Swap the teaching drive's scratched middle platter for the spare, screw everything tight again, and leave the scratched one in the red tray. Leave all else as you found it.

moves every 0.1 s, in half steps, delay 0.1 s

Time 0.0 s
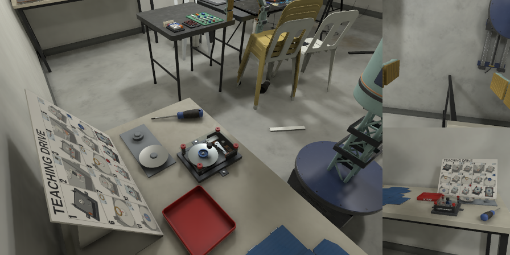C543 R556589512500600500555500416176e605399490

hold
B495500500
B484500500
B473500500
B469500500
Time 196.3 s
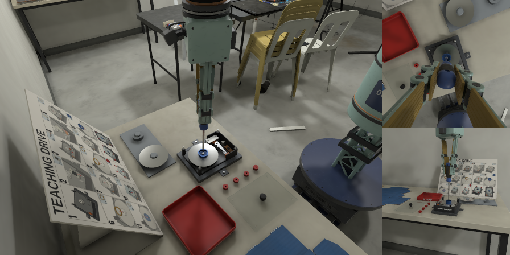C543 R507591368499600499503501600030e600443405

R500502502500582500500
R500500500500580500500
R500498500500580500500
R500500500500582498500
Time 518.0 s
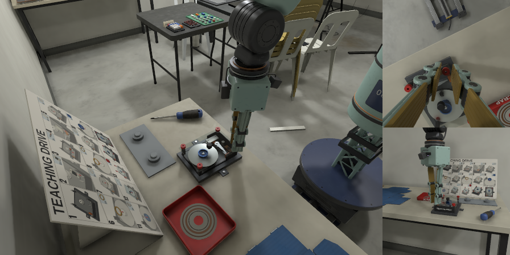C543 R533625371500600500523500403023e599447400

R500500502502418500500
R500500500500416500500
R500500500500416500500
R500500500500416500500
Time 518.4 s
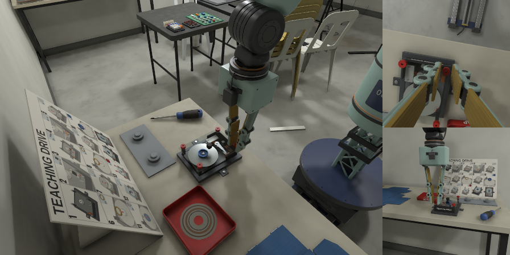C543 R533625372500600500570500428023e599447400

R500500500500416500500
R500500500500418500500
R500500500500418500500
R500500500500418500500
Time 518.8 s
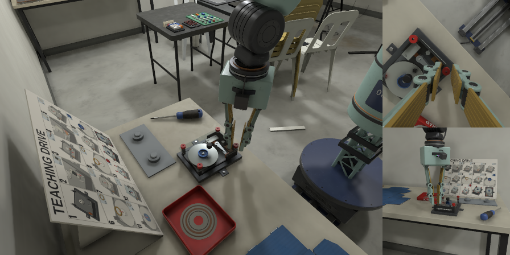C543 R533625372500600500598500482023e599447400

R500500500500416500500
R500500500500416500500
R500500500500416500500
R500500500500418500500
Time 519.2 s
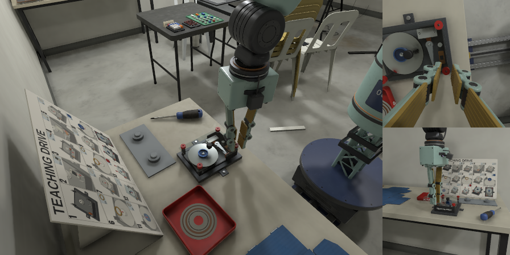C543 R533625372500600500590500543023e599447400

R500500500500418500500
R500500500500418500500
R500500500500416500500
R500500500500416500500
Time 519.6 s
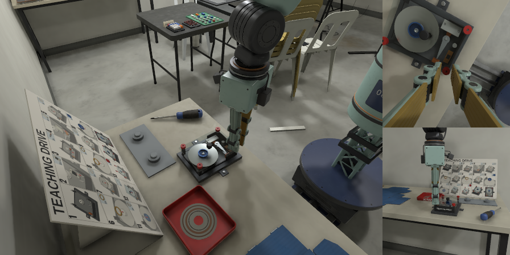C543 R533625372500600500549500587023e599447400

R500500500500418500500
R500500500500418500500
R500500500500430500485
R500500500500460500500
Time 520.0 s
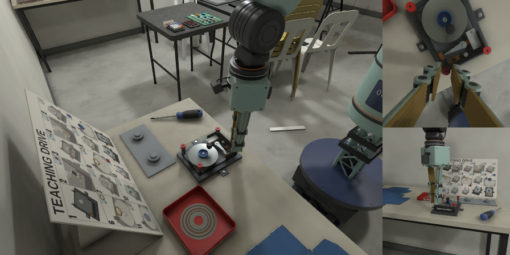C543 R533625372500600500490500599023e599447400

hold
hold
hold
hold
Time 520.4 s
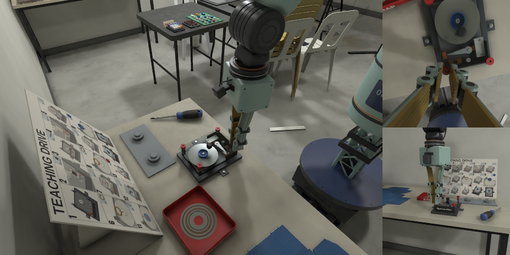C543 R533625372500600500479500598015e599447400

R500500500500514500500
R500500500500546500500
R500500500500572500500
R500500500500582500500
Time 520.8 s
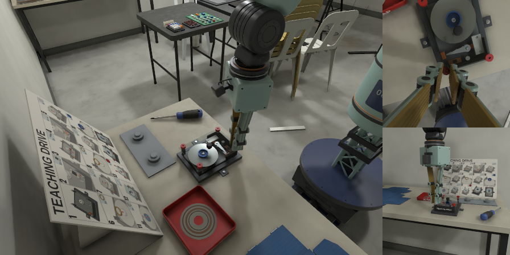C543 R533625372500600500509500600015e599447400

R500500500500582500500
R500500500500582500500
R500500500500584500500
R500500500500584500500
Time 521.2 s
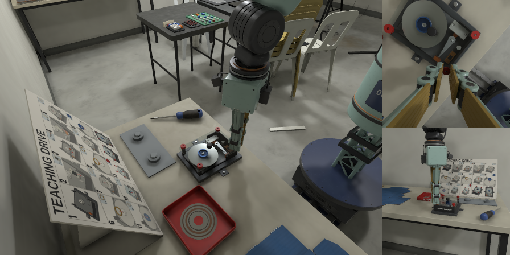C543 R533625372500600500559500581015e599447400

R500500500500582500500
R500500500500582500500
R500500500500584500500
R500500500500584500500
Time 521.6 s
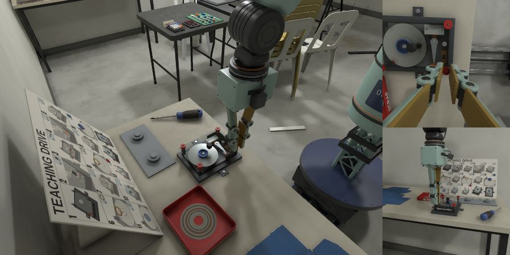C543 R533625372500600500595500532015e599447400

R500500500500584500500
R500500500500582500500
R500500500500582500500
R500500500500584500500
